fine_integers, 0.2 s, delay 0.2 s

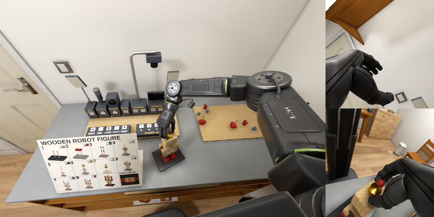R 425 -111 1086, -22 -14 -97, -57 82 1, 29, tips 13 19 105, 20 60 105, 5 60 106, -8 35 55, -18 33 50. L 461 364 1429, 78 -19 -59, -62 -13 -77, 50, tips 13 -8 104, 17 -71 106, 3 -70 105, -11 -71 102, -23 -72 92. Base. Head -12 48. Camera 131 -15 1599, 65 -15 -74, -21 -98 0
42472,-11116,108585,8607,-27567,1010,2863,1271,1870,10469,2000,5997,10543,522,5990,10567,-803,3486,5459,-1766,3284,4970,46094,36354,142925,-17732,17033,-10702,4956,1255,-807,10429,1739,-7067,10557,324,-6978,10482,-1064,-7068,10223,-2309,-7201,9174,0,0,0,-2165,8370

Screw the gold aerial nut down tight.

42459,-11188,108525,8649,-27553,1082,2228,1271,2370,10469,2000,5597,10543,522,5490,10567,-804,3439,5499,-1723,3280,4916,46087,36254,142957,-17714,17040,-10691,4958,1246,-816,10425,1787,-7077,10556,322,-7031,10530,-1062,-7101,10224,-2317,-7197,9177,-2,-6,-2,-2166,8370
